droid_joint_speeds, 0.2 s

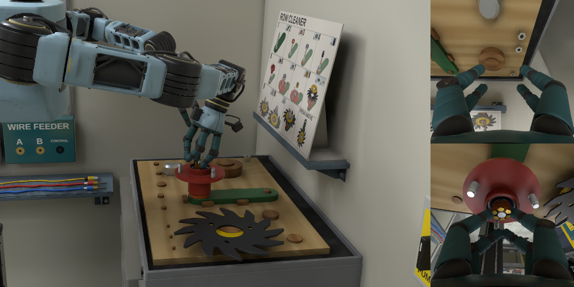R joints 78 -1 -91 61 97 -99 139, 423 33 130, -37 -10 -92, 24 -97 1, 21, tips 18 -19 130, 19 18 131, -19 6 127, -19 -6 127. L joints 76 78 -86 132 60 -70 -32, 453 272 177, 43 -1 -90, 1 100 0, 53, tips 18 35 131, 19 -35 131, -19 -34 131, -19 34 131. Torso joints 900. Base. Camera 217 -1198 563, 19 93 -30, 98 -19 4

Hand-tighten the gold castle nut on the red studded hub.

[-0.03, 0.14, 0.06, 0.15, 0.02, 0.12, 0.39, 0.95, 0.000, 0.000, 0.000, 0.000, 0.000, 0.000, 0.000, 0.000, 0.000, 0.000, 0.000, 0.000, 0.00, 0.00, 0.00, 0.00, 0.00, 0.00, 0.00, 0.53, 0.000, 0.000, 0.000, 0.000, 0.000, 0.000, 0.000, 0.000, 0.000, 0.000, 0.000, 0.000, 0.000, 0.000, 0.000, 0.00]
